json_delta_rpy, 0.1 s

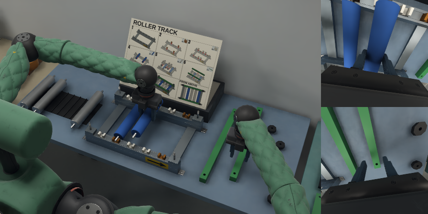R 645 -504 86, 0 0 -100, 3 -100 0, 46. L 664 -104 115, 0 0 -100, 1 -100 0, 43. Base. Camera -390 -682 1322, 65 32 -69, 43 -90 -1

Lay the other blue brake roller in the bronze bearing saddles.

{"left": {"position": {"x": 0.0, "y": -23.3, "z": -3.4}, "grip": 0.30}}
